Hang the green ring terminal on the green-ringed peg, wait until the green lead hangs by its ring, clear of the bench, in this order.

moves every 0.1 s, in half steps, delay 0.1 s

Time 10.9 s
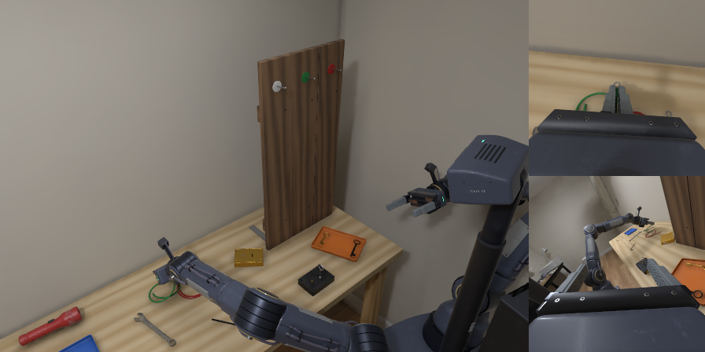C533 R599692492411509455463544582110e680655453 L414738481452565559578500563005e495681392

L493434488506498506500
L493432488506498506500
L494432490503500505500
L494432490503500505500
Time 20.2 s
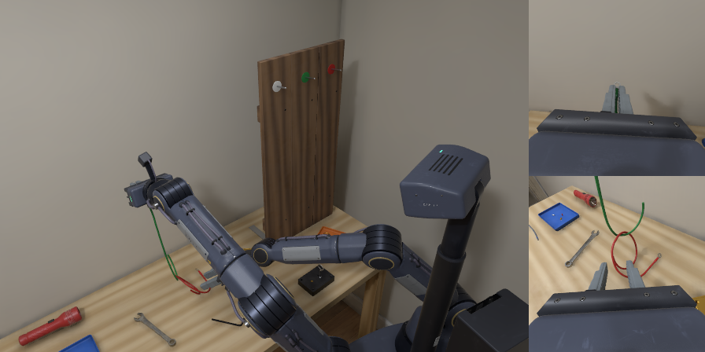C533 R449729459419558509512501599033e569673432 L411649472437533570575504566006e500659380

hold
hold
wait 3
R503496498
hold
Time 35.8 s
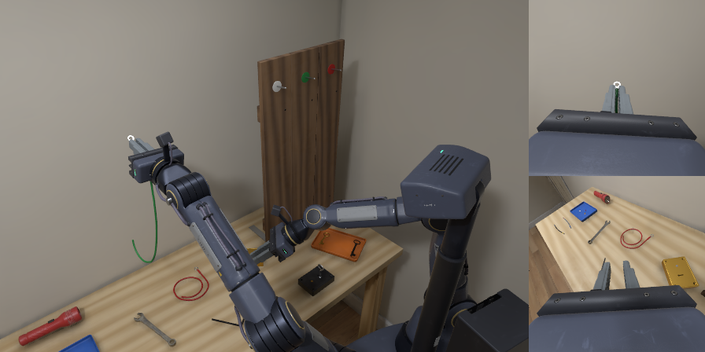C533 R487709461419558492500513599022e606652443 L423610459434489574573512567006e504661367

R536494506497498502500 L536510495505500504500e542492480
R537492508497498502500 L537512496503500505500e543492482
R536490506498498504500 L537510496503502505500e539494484
R536492506498498504500 L540510497505502504500e539496484
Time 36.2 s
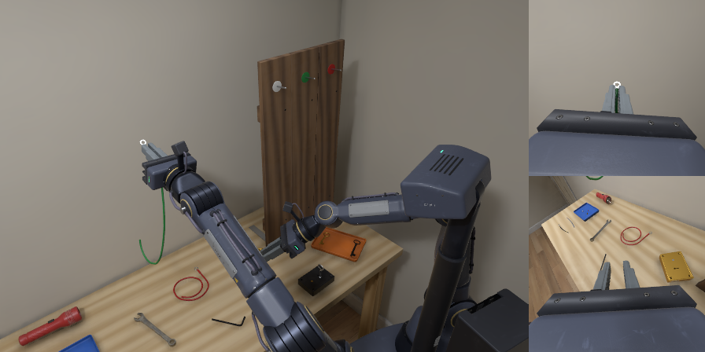C533 R495708462418557490498515599022e614651446 L430613458435484575574513567006e513659362

R549492508495498503500 L552512502506502506500e549494485
R562490514495498503500 L565514508507502508500e563492488
R574488519494496506500 L577516513509502511500
R584486520493496509500 L589514522510502513500
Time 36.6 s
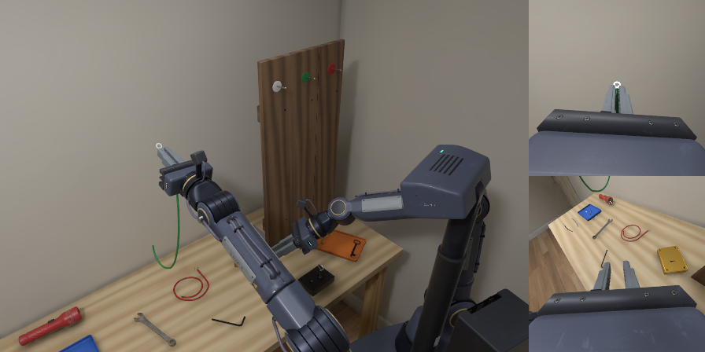C533 R504706464417554487497518598022e624650449 L440616459437478575574513566006e524658359

R598486524493496509500 L601514533511504514500
R608484525491494508500 L608512545511504514500e580492522
R610484525491494508500 L609508554511504514500e566494526
R609484526491494508500 L603504560511504514500e550494529
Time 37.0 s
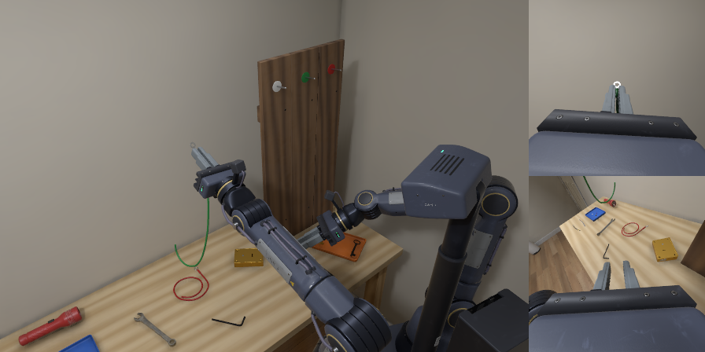C533 R524703469414548482492523597022e644652452 L460619465441466574574515565006e541656362

R608484525491494508500 L599500565513504513500e532494530
R606484526491494508500 L595498567512504512500e517492532
R607484527492494510500e587542486 L594496568512504512500e516490539
R606484526492494507500e579544484 L594494568510504513500e521490548
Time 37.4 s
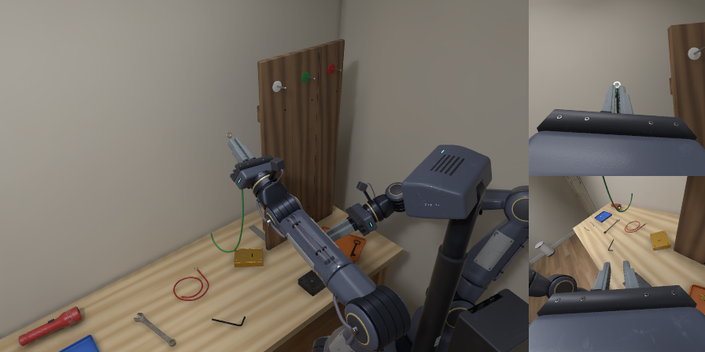C533 R544700474412542476487528595022e664659451 L478620477446456572574516565006e550654368

R606484526492494507500 L595494570511504514500e527492554
R598486524492496507500 L594494568512504512500e533494560
R588486523492496507500 L595496570512504512500e541500566
R567488516493496504500 L596494569510504513500e551506570
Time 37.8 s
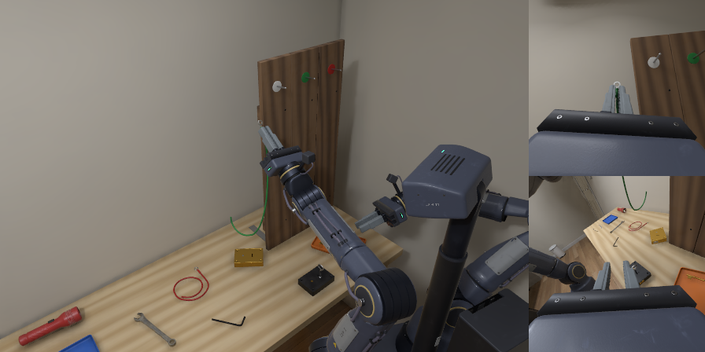C533 R568697480410534471482532593022e679668446 L500619493453445569574518565006e556653380

R547492512497496502500 L594496568510504513500e555514574
R525496506 L595496570511504514500e549516575
R508498502 L592498569511504514500e525510569
L586498563512504512500e508506560
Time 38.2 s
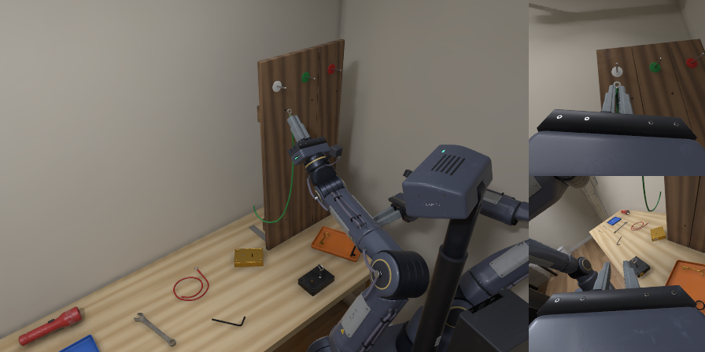C533 R579695483410530468479534591022e684672444 L520618508460435565573520565006e567655395

L575496553510504508500e509510555
L559496542507502508500e513512546
L542498528504502507500
L522498513
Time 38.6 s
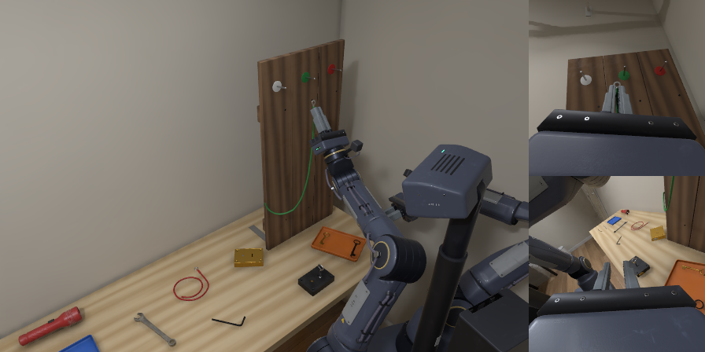C533 R579695483410530468479535591022e684672444 L537617520466429561573520565006e570657407

hold
L501498497501500502500
hold
hold
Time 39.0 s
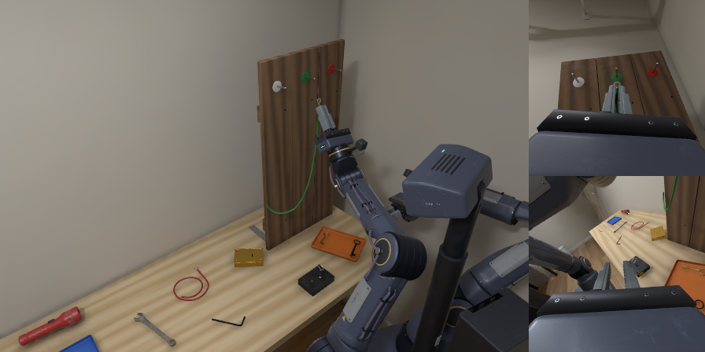C533 R579695483410530468479535591022e684672444 L540617522467427561573521565006e571658409

hold
hold
hold
R496500498 L497498495
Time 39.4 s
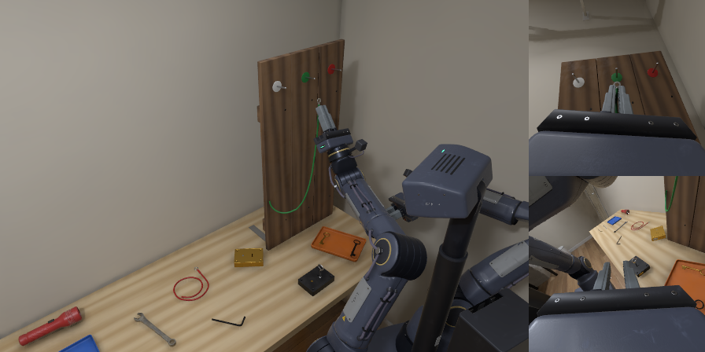C533 R579695483410530468479535591022e684672444 L540617522468427560573521565006e571658410

hold
hold
hold
hold
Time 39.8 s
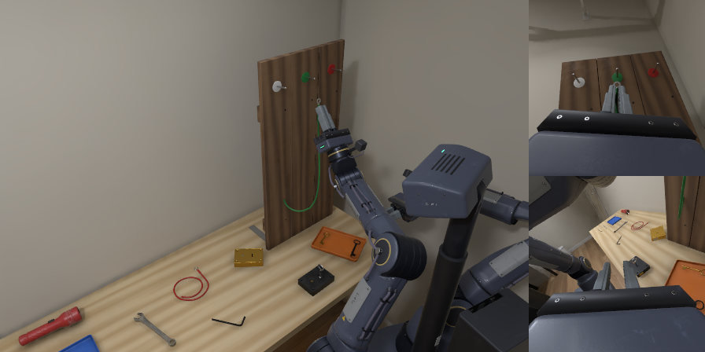C533 R579695483410530467479535591022e684672444 L539617522468427560573521565006e571658409

hold
hold
hold
hold
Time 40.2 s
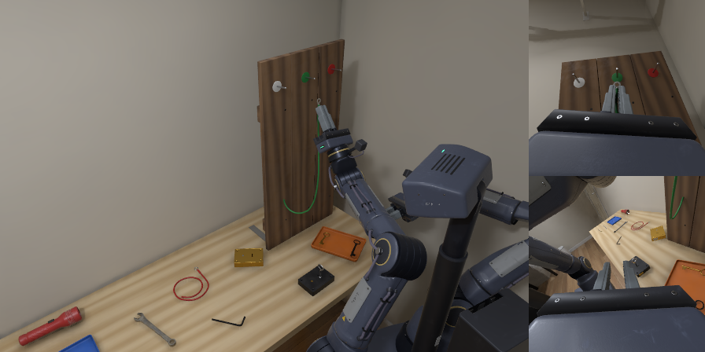C533 R579695483410530468479535591022e684672444 L539617522468427560573521565006e571658409

hold
hold
hold
hold
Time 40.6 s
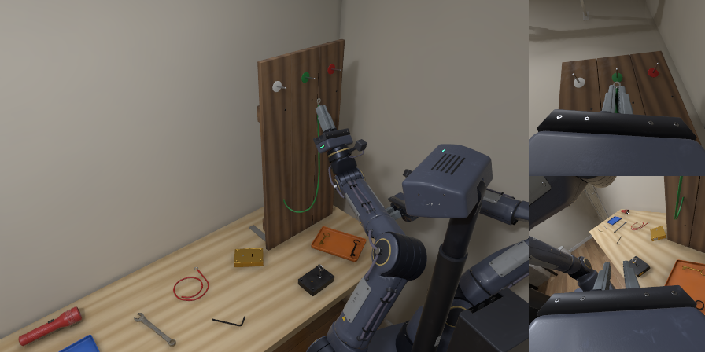C533 R579695483410530468479535591022e684672444 L539617522468427560573521565006e571658409

L497480502
L494462510
L493448516
L494448517
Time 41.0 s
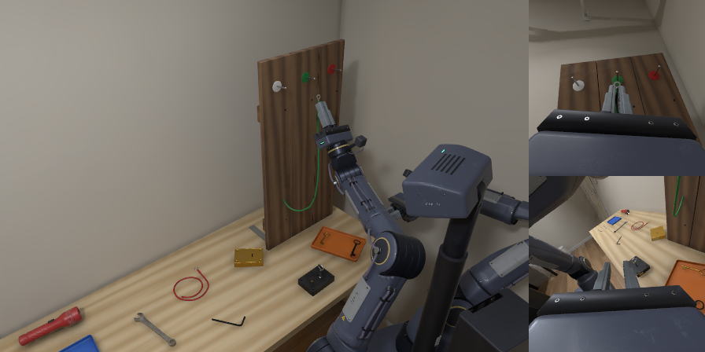C533 R579695483410530468479535591022e684672444 L539614523468427560573521565006e570658411

L493454516
L494468513
L494484506
L497494499
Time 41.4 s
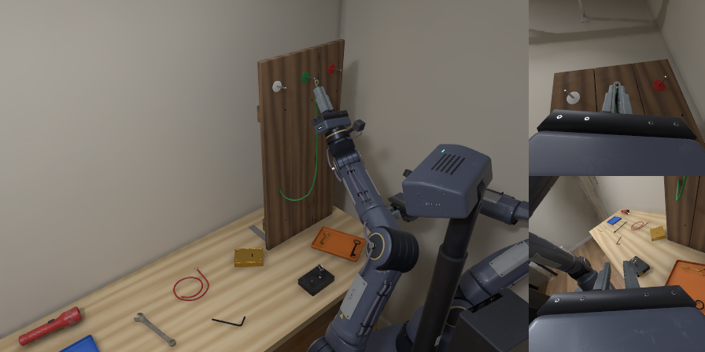C533 R579695483410530468479535591022e684672444 L538605527468427560573521565006e568659415

hold
hold
hold
hold
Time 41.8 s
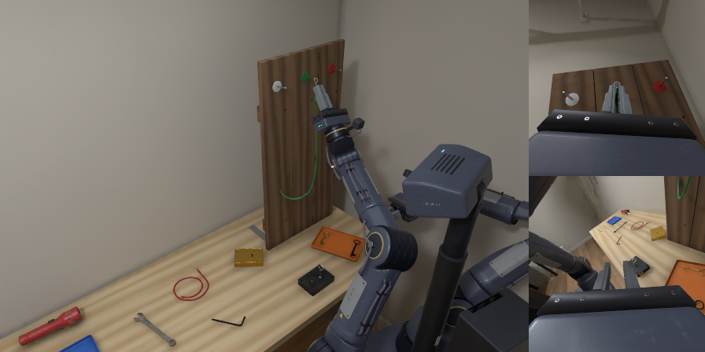C533 R579695483410530468479535591022e684672444 L538604528468427560573521565006e568659416

hold
hold
L498496501
L498492504
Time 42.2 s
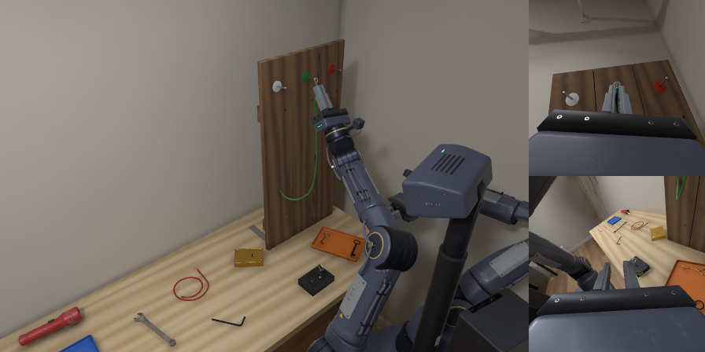C533 R579695483410530468479535591022e684672444 L538604528468427560573521565006e568659416

L494494506
L491498505
L487502510
L487502513
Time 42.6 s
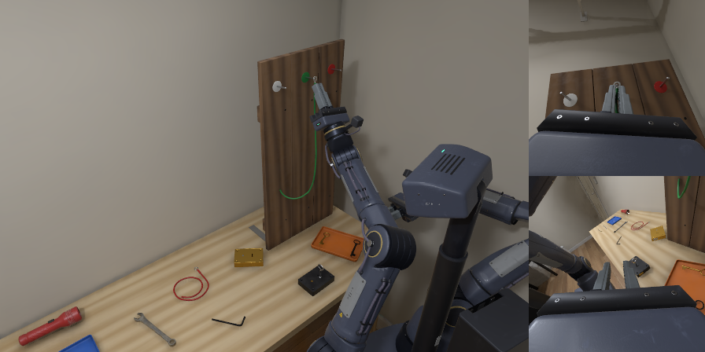C533 R579695483410530468479535591022e684672444 L537603529468427560573521565006e568659418

L485502514
L483502515
L485502514
L489500509
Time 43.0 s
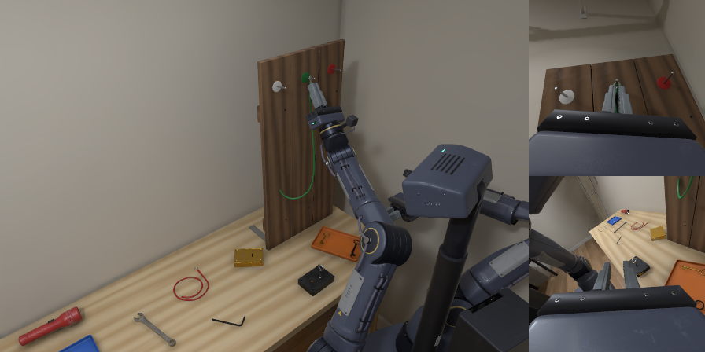C533 R579695483410530468479535591022e684672444 L534604533468427560573521565006e566660421

L493500504
hold
hold
hold
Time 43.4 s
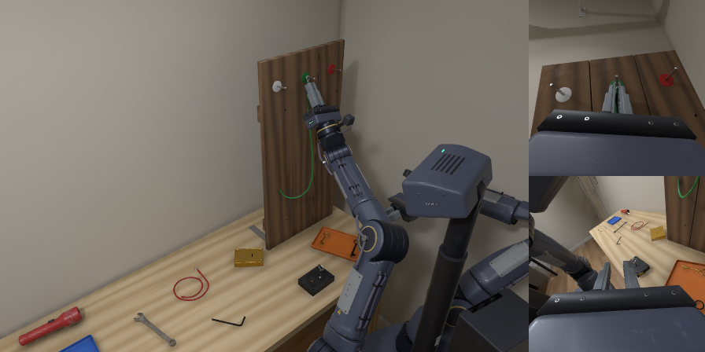C533 R579695483410530468479535591022e684672444 L532604535468427560573521565006e566661424

hold
hold
L500498496500500500537
hold
hold
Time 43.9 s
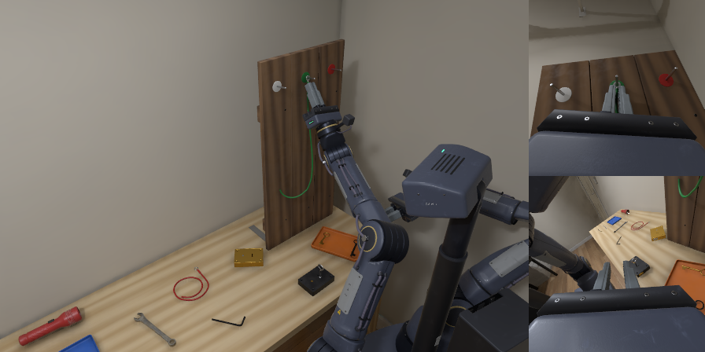C533 R579695483410530468479535591022e684672444 L532604535468427560573521565006e566660423

L498498497
hold
hold
L500500496
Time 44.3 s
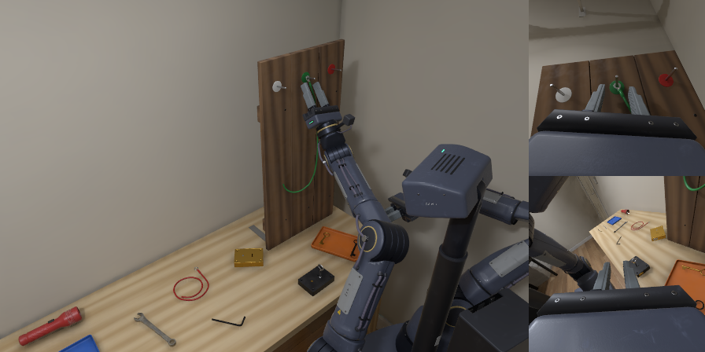C533 R579695483410530468479535591022e684672444 L532604535468427561573522565043e566660423

L509504483
L518508468502500499540
L530514452502500499540
L539520440500500500540
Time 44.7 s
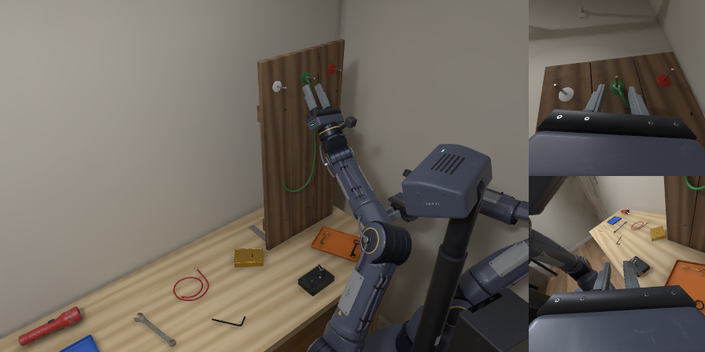C533 R579695483410530467479535591022e684672444 L534605532468427560573521565043e567660420

L544522430500500500540
L547522426500500500540e500484421
L545522434500500500540e484484430
L538520443500500500538e487490443
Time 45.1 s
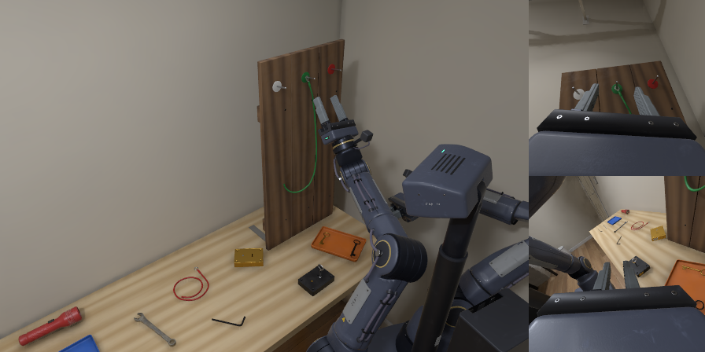C533 R579695483410530467478535591022e684672444 L544610519468427561573521565072e570657405

L527514456
L517508469
L507504484
hold
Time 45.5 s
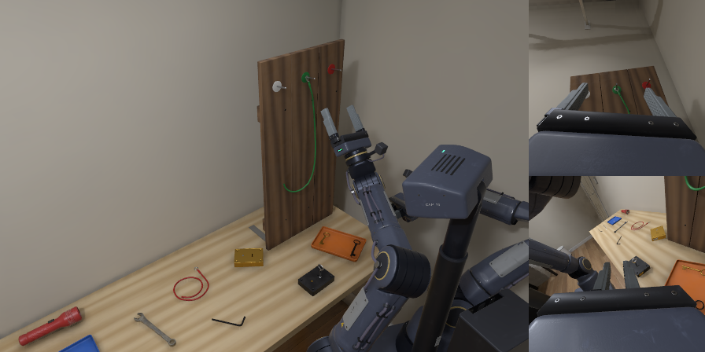C533 R579695483410530467479535591022e684672444 L550614509468427561573522564110e568656395

hold
hold
hold
hold
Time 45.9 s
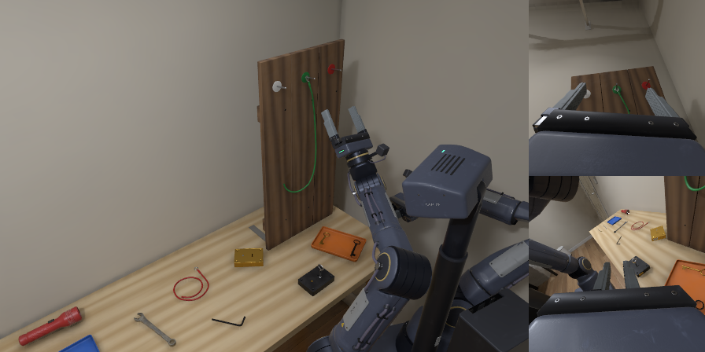C533 R579695483410530468479535591022e684672444 L550614509468427561573522565110e568656395

hold
hold
hold
hold
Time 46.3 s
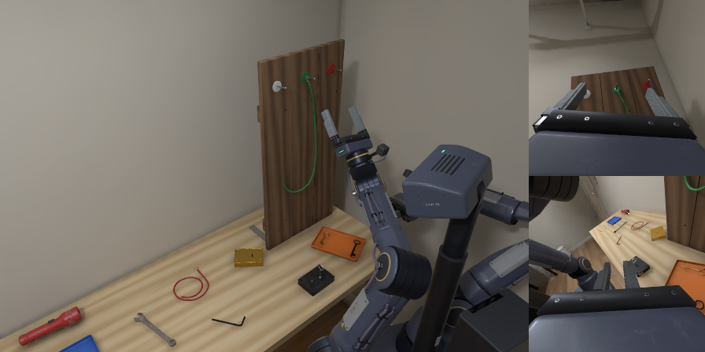C533 R579695483410530468479535591022e684672444 L550614509468427561573522565110e568656395

hold
hold
hold
hold
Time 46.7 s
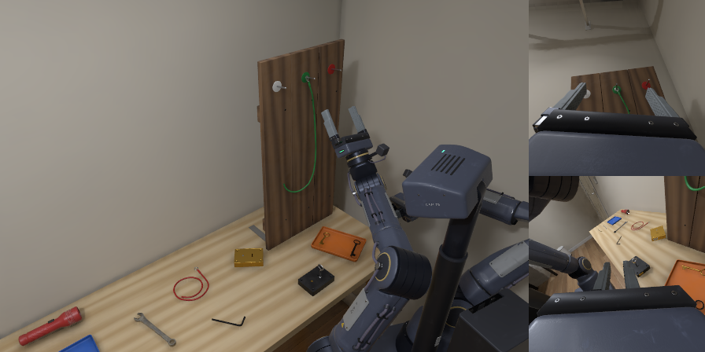C533 R579695483410530468479535591022e684672444 L550614509468427561573522565110e568656395

hold
hold
hold
hold
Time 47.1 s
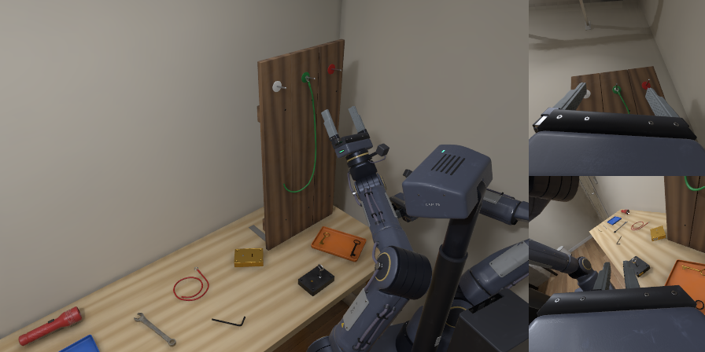C533 R579695483410530468479535591022e684672444 L550614509468427561573522565110e568656395

hold
hold
hold
hold
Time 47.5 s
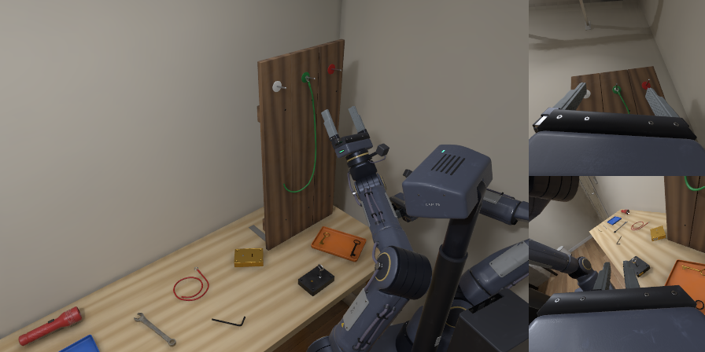C533 R579695483410530468479535591022e684672444 L550614509468427561573522565110e568656395

hold
hold
hold
hold
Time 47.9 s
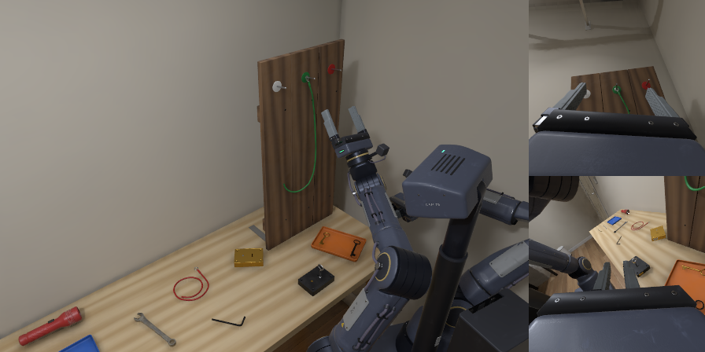C533 R579695483410530468479535591022e684672444 L550614509468427561573522565110e568656395

hold
hold
hold
hold
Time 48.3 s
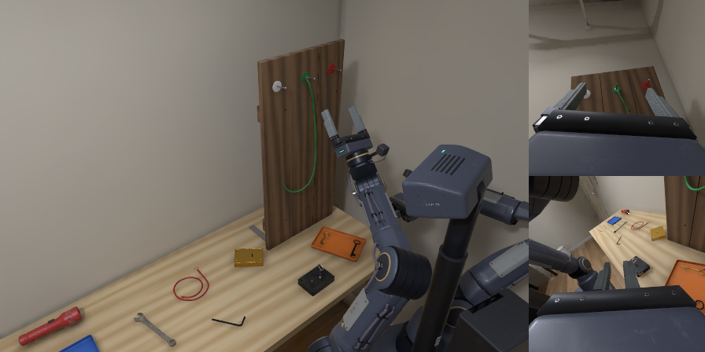C533 R579695483410530468479535591022e684672444 L550614509468427561573522565110e568656395

done
